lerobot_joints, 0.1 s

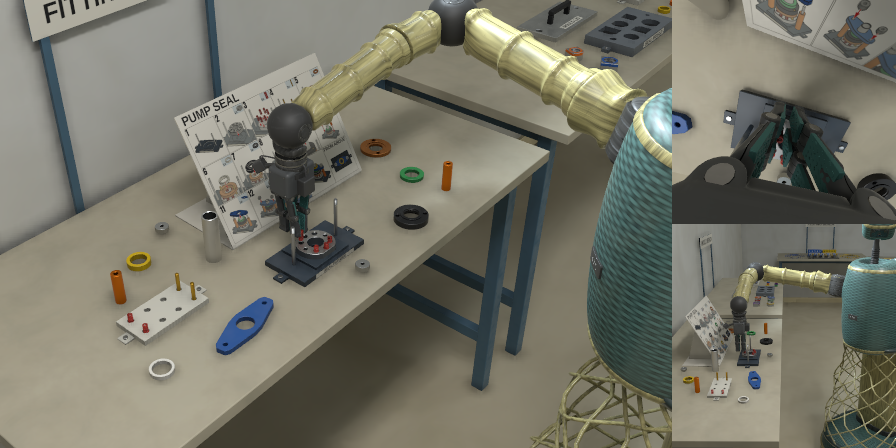R joints 103 54 71 105 96 80 -91, 735 -289 73, 0 0 -100, -64 -77 0, 9. Torso joints 620. Base. Camera 632 1157 1112, 1 -81 -58, -100 -1 0
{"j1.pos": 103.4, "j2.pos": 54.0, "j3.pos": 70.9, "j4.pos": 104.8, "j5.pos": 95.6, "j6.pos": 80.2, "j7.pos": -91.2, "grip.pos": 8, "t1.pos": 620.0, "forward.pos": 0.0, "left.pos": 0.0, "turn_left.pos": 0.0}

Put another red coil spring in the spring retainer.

{"j1.pos": 103.1, "j2.pos": 53.7, "j3.pos": 70.8, "j4.pos": 104.3, "j5.pos": 95.9, "j6.pos": 80.2, "j7.pos": -92.0, "grip.pos": 6, "t1.pos": 620.0, "forward.pos": 0.0, "left.pos": 0.0, "turn_left.pos": 0.0}
